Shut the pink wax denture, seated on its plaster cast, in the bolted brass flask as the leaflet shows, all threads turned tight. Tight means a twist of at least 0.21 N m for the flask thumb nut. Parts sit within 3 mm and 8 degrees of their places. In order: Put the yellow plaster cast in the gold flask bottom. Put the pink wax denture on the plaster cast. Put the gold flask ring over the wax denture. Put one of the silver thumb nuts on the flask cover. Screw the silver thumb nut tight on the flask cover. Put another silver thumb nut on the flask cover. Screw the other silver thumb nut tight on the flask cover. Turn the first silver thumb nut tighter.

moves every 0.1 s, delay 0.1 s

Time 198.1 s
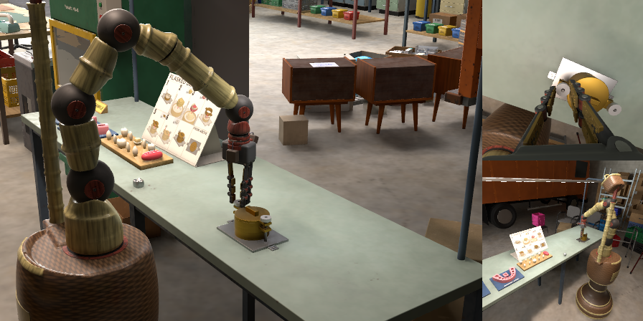C520 R496703730500600500583500445029e418573700

R501499499500501500500
hold
R501498499500500500510
hold
hold
hold
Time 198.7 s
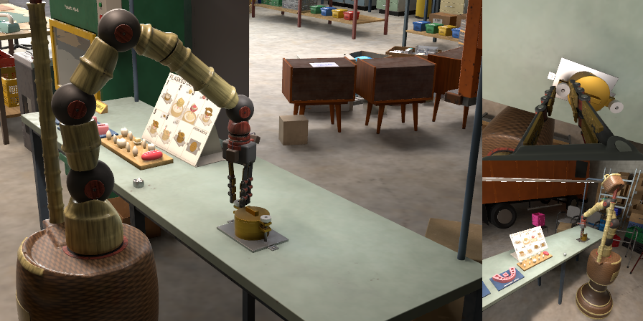C520 R496703730500600500583500444029e418573700

hold
hold
hold
hold
hold
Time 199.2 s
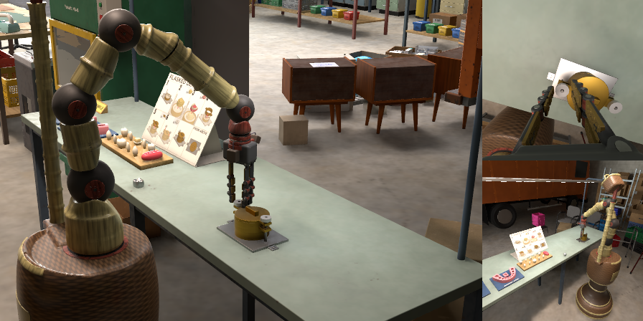C520 R497703730500600500583500444039e418573700

R499499499
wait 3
R499489499
R499478499
R500465499501500497500
R500460499502500495511
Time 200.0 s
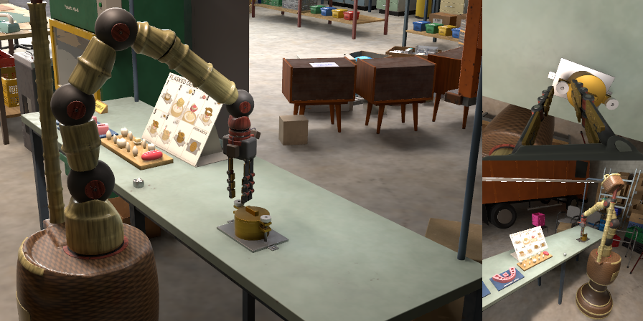C520 R497696730501600500583499444039e414571698

R501454500505500487500
R501452500507500480524
R501449500510500472500
R501451500511500469525
R501459499510500472500
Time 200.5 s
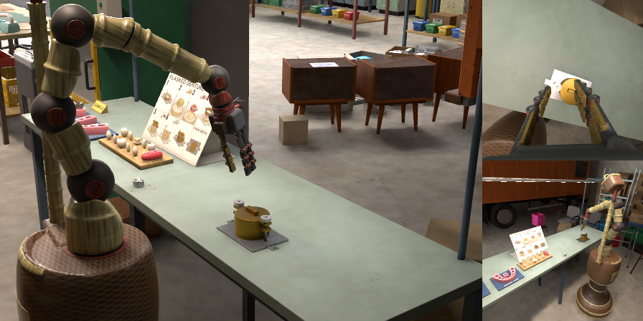C520 R497673730537592514578477442061e383569686

R502470500508500479500
R503484500505500489500
hold
R501499499500500500500
hold
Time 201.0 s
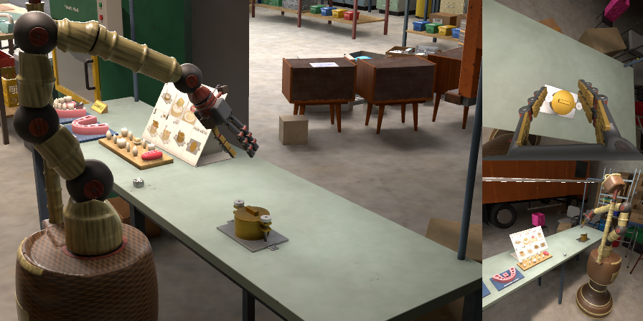C520 R498665731554582520573467440070e371572681

hold
hold
hold
hold
hold
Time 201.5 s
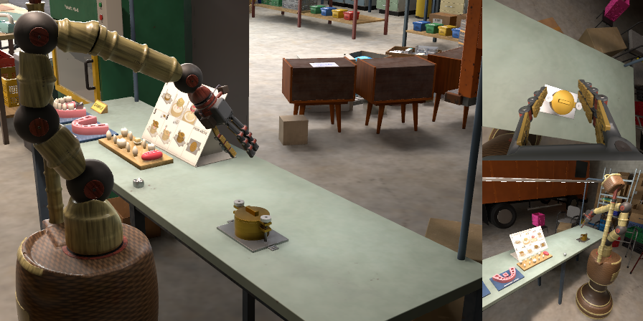C520 R498665731554582520573467440070e371572681

hold
hold
hold
hold
hold
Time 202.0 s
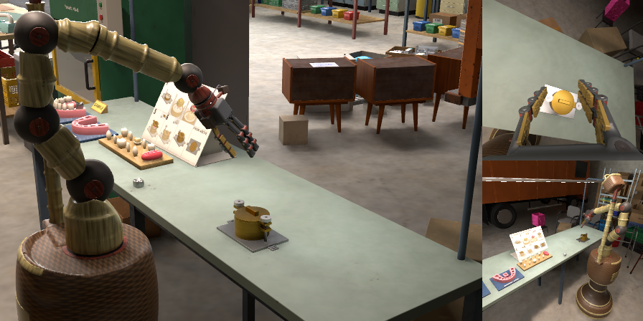C520 R498665731554582520573467440070e371572681

done
